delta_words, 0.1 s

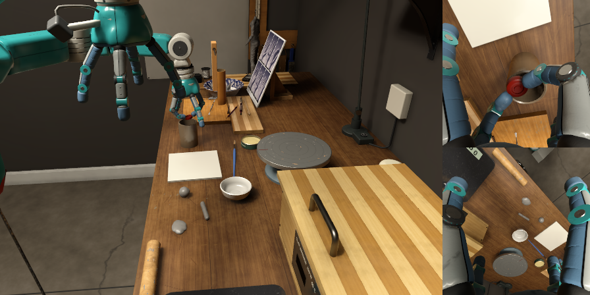R -138 178 494, 0 100 0, -7 0 100, 126, tips 0 -73 123, 72 0 123, 0 72 123, -72 0 123. L -109 433 975, 4 100 -6, -84 0 -55, 20, tips 0 18 111, 80 0 120, 0 -16 111, -86 0 117. Camera 1339, -1 49 87, 100 2 0

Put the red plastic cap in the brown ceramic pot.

R right 0 L left 6 down 8 away 16 ccw 1 close 15t500496497i500500500m500506497r499500499
